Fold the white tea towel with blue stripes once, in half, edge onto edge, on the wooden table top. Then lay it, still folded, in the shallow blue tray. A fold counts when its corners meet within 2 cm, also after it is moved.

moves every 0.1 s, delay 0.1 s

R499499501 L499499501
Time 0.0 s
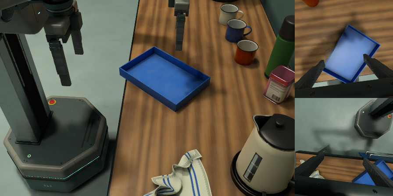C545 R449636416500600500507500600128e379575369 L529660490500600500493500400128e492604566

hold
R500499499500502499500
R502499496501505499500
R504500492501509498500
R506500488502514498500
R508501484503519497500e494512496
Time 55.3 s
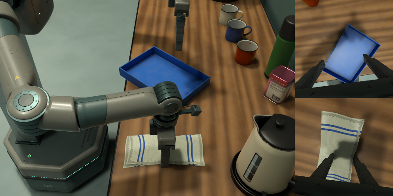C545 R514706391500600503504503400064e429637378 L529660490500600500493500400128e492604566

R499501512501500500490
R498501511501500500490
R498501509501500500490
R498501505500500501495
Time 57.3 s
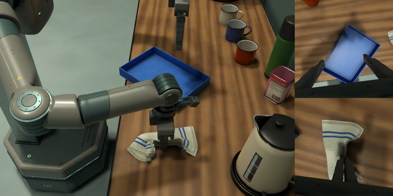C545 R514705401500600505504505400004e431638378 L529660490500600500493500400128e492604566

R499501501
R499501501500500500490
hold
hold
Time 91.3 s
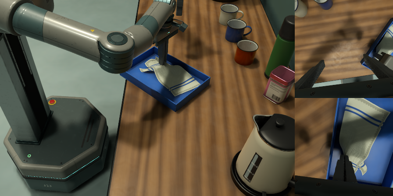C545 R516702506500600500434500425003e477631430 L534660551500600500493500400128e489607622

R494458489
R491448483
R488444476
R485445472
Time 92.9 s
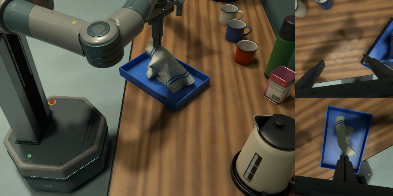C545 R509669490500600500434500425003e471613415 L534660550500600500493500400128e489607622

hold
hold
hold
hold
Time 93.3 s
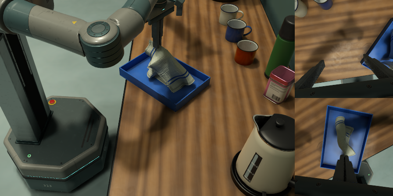C545 R509669490500600500434500425003e471613415 L534660550500600500493500400128e489607622

hold
hold
hold
hold
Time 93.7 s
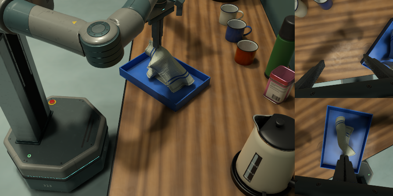C545 R509669490500600500434500425003e471613415 L534660550500600500493500400128e489607622

hold
hold
hold
hold
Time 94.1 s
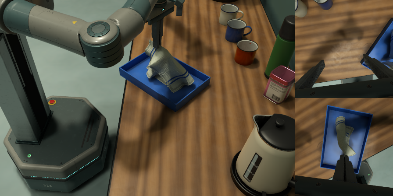C545 R509669490500600500434500425003e471613415 L534660550500600500493500400128e489607622

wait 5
R492494494495502504500e504491507
R484491489491503508500e504480508
R477490484488503511500e505473511
R475495484487502513500e505471513
R477504487486501513500e508474519
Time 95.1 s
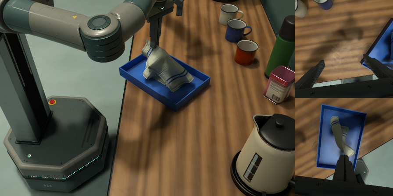C545 R506667487494600493432491427003e472608416 L534660550500600500493500400128e489607622

R483514494487500513500e512480527
R492523504489500510500e515487533
R500530515492500508500
R508535526
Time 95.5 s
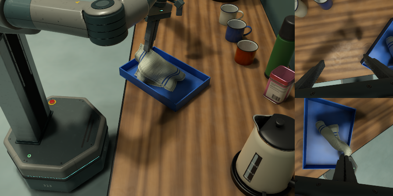C545 R500670484480596479434471430003e474601423 L534660550500600500493500400128e489607622

R513538533
R517541537501500498500
R518542539504500495500
R519541539508500491500
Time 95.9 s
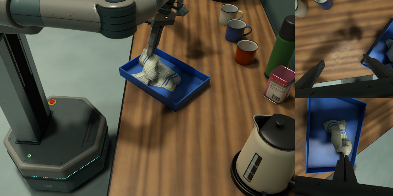C545 R504682493476594475436466432003e480606436 L534660551500600500493500400128e489607622

R520539537511500489500
R520533533513500487500
R518527527514500487500
R514520519512500488500
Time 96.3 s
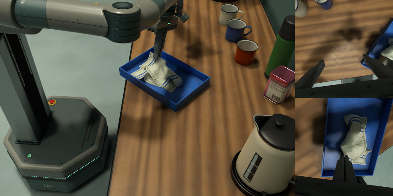C545 R510695506485598485433479429003e482614441 L534660551500600500493500400128e489607622

R509514512510500491500
R505508506506500494500
hold
hold
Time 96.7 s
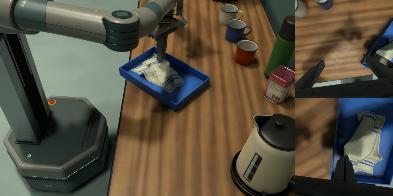C545 R514701511496600496431494427003e481618437 L534660551500600500493500400128e489607622

R499499500501500499500
hold
hold
hold
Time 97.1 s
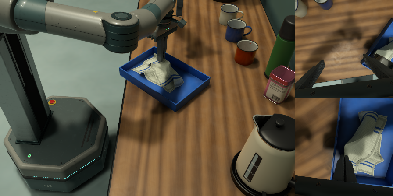C545 R514701511498600497431496427003e481619436 L534660551500600500493500400128e489607622

R499502500501500499500
R498505500503500498511
R496505498
R495504496502500498514
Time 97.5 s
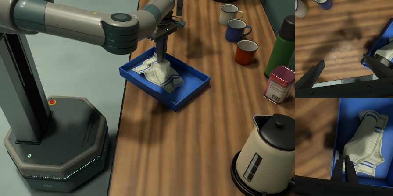C545 R514702511499600499431498427014e480619436 L534660551500600500493500400128e489607622

R494502493
R493501493500500499513
R492500493
R492499493500500500507
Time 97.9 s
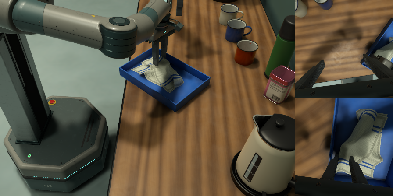C545 R512703509500600500431500427035e479620432 L534660551500600500493500400128e489607622

R494499494
R496499496
hold
hold
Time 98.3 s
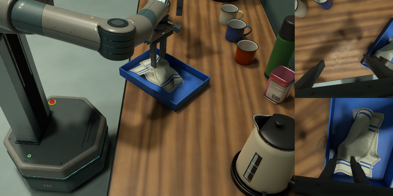C545 R511703507500600500431500427042e478620430 L534660551500600500493500400128e489607622

hold
R499491500
R498483500500499500500
R496472499500492500500
R492466496500485500500
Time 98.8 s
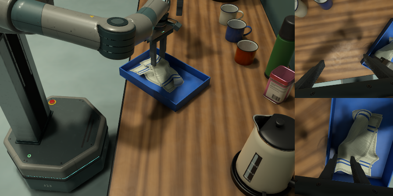C545 R511700507500600500432500427042e478619430 L534660551500600500493500400128e489607622

R483465491500479500500e495477488 Le501501497
R476467487500477500500
R475476487500477500500
R480484490500476500500
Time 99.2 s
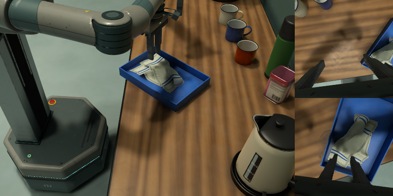C545 R506690505500600500449500414042e477612426 L534660551500600500493500400128e489607622

R487492494500464500500
R493496498499448500500
R497499499499436500500
R499499500499431500500
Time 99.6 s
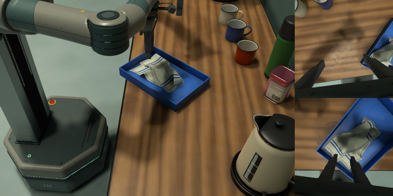C545 R502687503500600500490500401042e475610422 L534660551500600500493500400128e489607622

R499499500500430500500e501502502
R499499500500433500500
R499499500500451500500
hold
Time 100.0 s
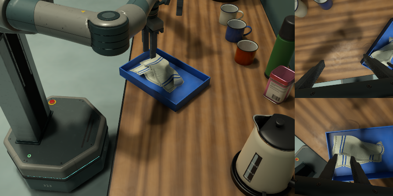C545 R502687503500600500561500421042e475610422 L534660550500600500493500400128e489606622

R499499500500489500500
hold
hold
hold
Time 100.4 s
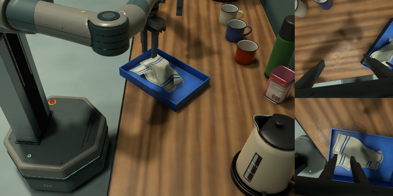C545 R502687503500600500573500431042e475610422 L534660551500600500493500400128e489606622

R498512500499500499503
R498524500
R497535499498500498500
R498537499498500498500
R498533499498500497500
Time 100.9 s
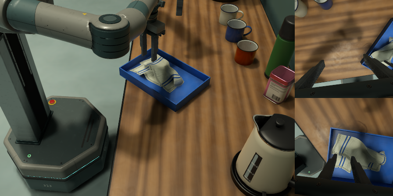C545 R502693503501600499573499431045e475614423 L534660551500600500493500400128e489606622

R498526500498500498500
R498516500
hold
hold
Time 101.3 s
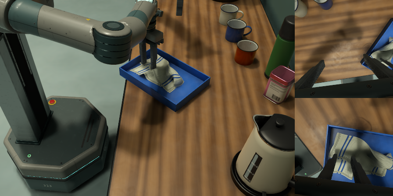C545 R501703502503600497573496431045e476619424 L534660551500600500493500400128e489606622

R499500500500500499489
R499499500e501498502
hold
hold
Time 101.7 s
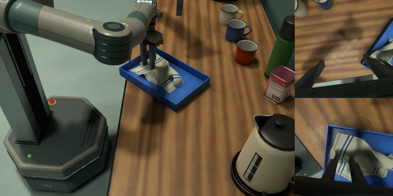C545 R501704502504600497573495431034e476619424 L534660551500600500493500400128e489606622

hold
hold
R499499499500500500490
R500499499500500500490
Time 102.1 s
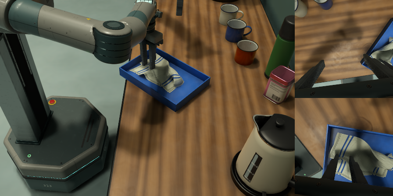C545 R501703502504600497573495431034e476619425 L534660551500600500493500400128e489606622

R500499499500500500495
hold
hold
hold
R499500500500500500490
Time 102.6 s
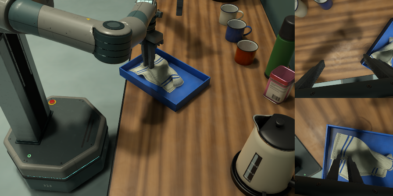C545 R501703502504600497573495431021e476619424 L534660551500600500493500400128e489606622

hold
R499501499500500500495
hold
R499501499500500500493
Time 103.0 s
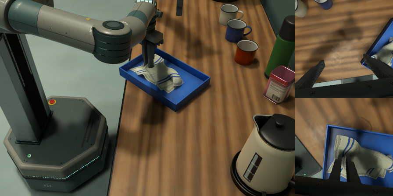C545 R501703502504600497573495431014e476618424 L533660551500600500493500400128e489606622

hold
R499502499500500501494
R499503500500500501495
R498502499501500502500
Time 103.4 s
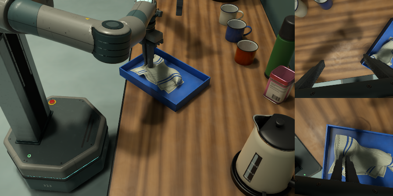C545 R501702502504600497572495431009e476618424 L533660551500600500493500400128e489607622

R496500498502500503500
R495500497
R495500498
R496501499501500502500
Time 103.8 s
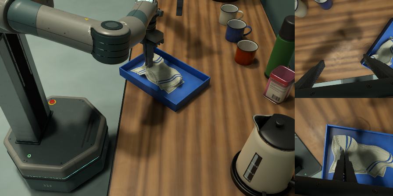C545 R501701501503600498572497431003e475618423 L534660551500600500493500400128e489607622

hold
hold
hold
R497497498
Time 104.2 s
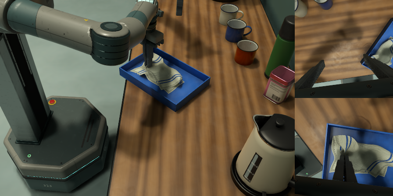C545 R501701501502600499572498431003e475618422 L534660551500600500493500400128e489606622

R495493496501500502500
R492490493
R489489490
R486491487
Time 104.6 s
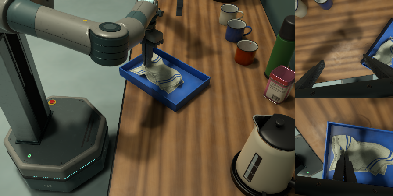C545 R500700500500600500572500431003e474617421 L534660551500600500493500400128e489607622

R485494486
R486496486
R487498488
R491499491
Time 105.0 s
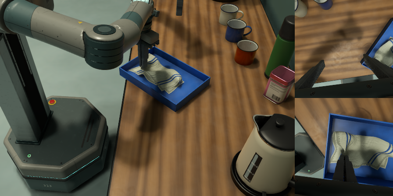C545 R496698496500600500572500431003e472616416 L534660550500600500493500400128e489606622

hold
hold
R498499500
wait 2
R501498496
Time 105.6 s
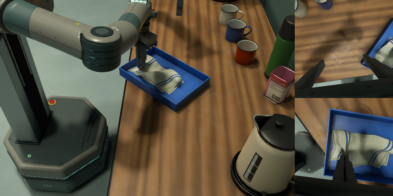C545 R494698494500600500572500431003e470616413 L534660551500600500493500400128e489606622

R503498491
R505499487
R506500485
R506501487
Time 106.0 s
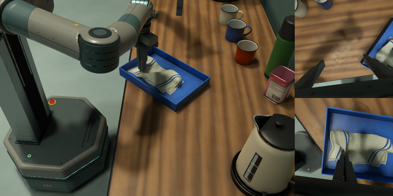C545 R495698491500600500572500431003e469616412 L534660550500600500493500400128e489606622

R504501491500500500515
R499500497
R494500504500500500540
R490499508500500500532
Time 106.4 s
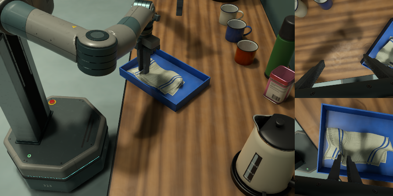C545 R496698488500600500572500431033e468616410 L534660550500600500493500400128e489606622

R489499510500500500523
R491497509
R494494506500500500504e503494504
R497484504
